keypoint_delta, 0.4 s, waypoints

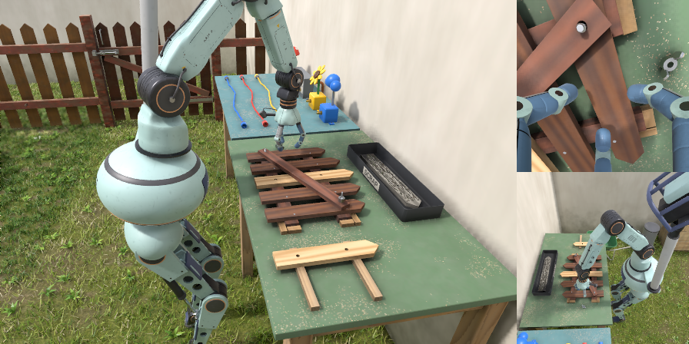R 106 598 1203, 0 100 0, 62 0 79, 59, tips 0 -38 147, 32 19 146, -33 19 146. Base. Camera 673, 0 51 86, 100 0 0

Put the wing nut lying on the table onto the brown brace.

R481518596510501496491499509t500499500i500501500m500500499 B500500500
